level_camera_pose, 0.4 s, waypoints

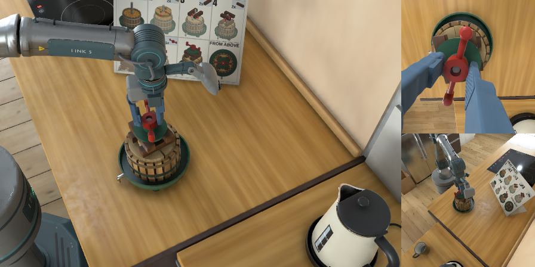R -106 951 725, 0 100 1, 99 0 16, 37. Base. Camera 1166, 1 81 58, 100 -1 0
R474738431500600501599500516037 B500500500

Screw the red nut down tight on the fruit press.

R473738428499600500591501459027
